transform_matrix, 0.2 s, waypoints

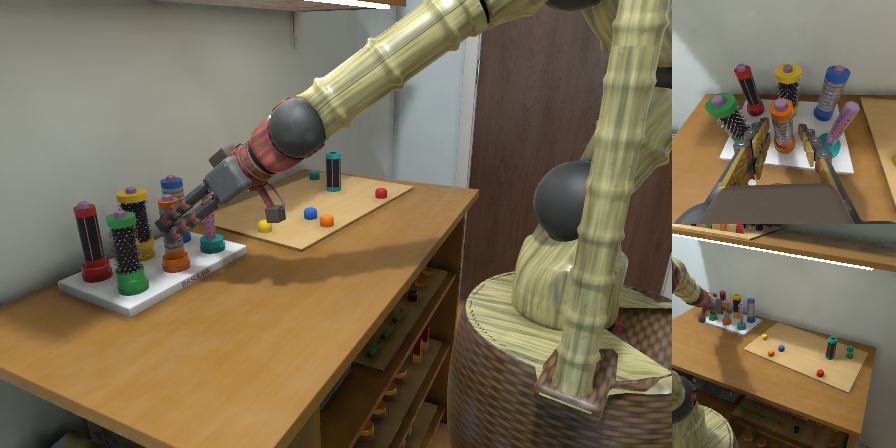R 568 331 105, 77 22 -60, 26 -97 -1, 46. Camera -101 790 390, 57 -74 -36, -80 -60 -1
matrix: 0.586 0.261 0.768 0.568 0.147 -0.965 0.216 0.331 0.797 -0.013 -0.604 0.105; gripper: 0.046

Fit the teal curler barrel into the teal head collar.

matrix: 0.587 0.260 0.766 0.539 0.148 -0.966 0.214 0.312 0.796 -0.013 -0.606 0.119; gripper: 0.059
